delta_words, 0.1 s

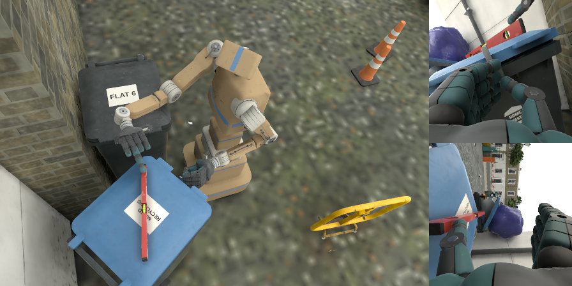R -208 1269 603, 44 -6 -89, -2 -100 6, 156, tips 0 -94 181, 43 93 184, 14 93 184, -14 93 184, -43 93 184. L 9 1528 618, -78 -18 -60, -61 39 69, 0, tips 0 13 179, 43 -9 183, 14 -9 183, -14 -9 183, -43 -9 183. Camera 2499, 9 87 48, 99 -11 0

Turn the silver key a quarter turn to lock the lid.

R down 7 near 1 tipaway 0t500485492i500500500m500500500r500500500l500500500 L down 4 tipaway 19 cw 4 tipleft 14 open 1t500482490i500509496m500509496r500509496l500509496
